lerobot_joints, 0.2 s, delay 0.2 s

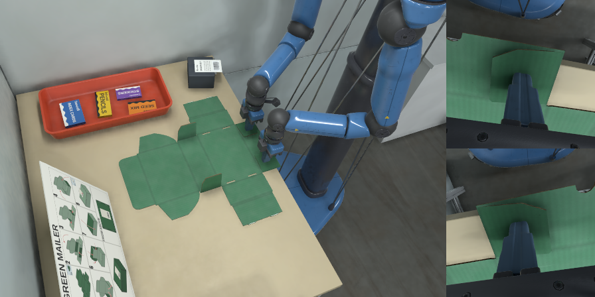R joints -39 -12 99 0 -87 35, 292 -43 801, 1 0 -100, -7 100 0, 0. L joints -26 -20 105 0 -84 31, 282 117 801, 1 0 -100, -9 100 0, 0. Torso joints 777. Base. Camera 795 851 1996, -25 -55 -80, -95 31 8
{"right_j1.pos": -39.4, "right_j2.pos": -12.3, "right_j3.pos": 99.2, "right_j4.pos": -0.2, "right_j5.pos": -86.6, "right_j6.pos": 35.1, "right_grip.pos": 0, "left_j1.pos": -26.0, "left_j2.pos": -20.3, "left_j3.pos": 105.4, "left_j4.pos": -0.2, "left_j5.pos": -84.3, "left_j6.pos": 31.0, "left_grip.pos": 0, "t1.pos": 777.0, "forward.pos": 0.0, "left.pos": 0.0, "turn_left.pos": 0.0}

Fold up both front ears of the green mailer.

{"right_j1.pos": -39.6, "right_j2.pos": -12.9, "right_j3.pos": 102.4, "right_j4.pos": -0.7, "right_j5.pos": -89.5, "right_j6.pos": 32.3, "right_grip.pos": 1, "left_j1.pos": -25.2, "left_j2.pos": -21.5, "left_j3.pos": 109.2, "left_j4.pos": 0.3, "left_j5.pos": -86.9, "left_j6.pos": 26.5, "left_grip.pos": 0, "t1.pos": 775.9, "forward.pos": 0.0, "left.pos": 0.1, "turn_left.pos": 0.0}
